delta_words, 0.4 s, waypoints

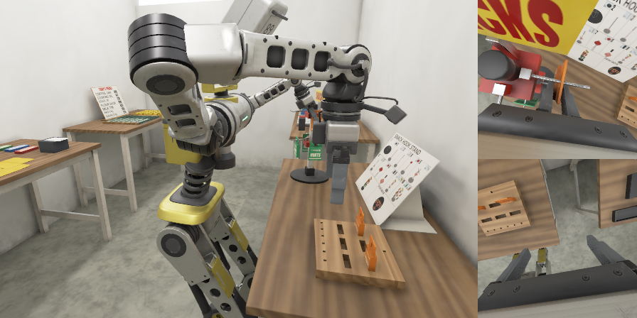R 175 207 486, 0 100 0, -22 0 -97, 110. L 355 234 1317, 50 87 2, 2 0 -100, 16. Base. Camera 1277, 0 31 95, 100 1 0

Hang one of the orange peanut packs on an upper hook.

R right 0 L down 3 tipaway 0 open 20 B500500500
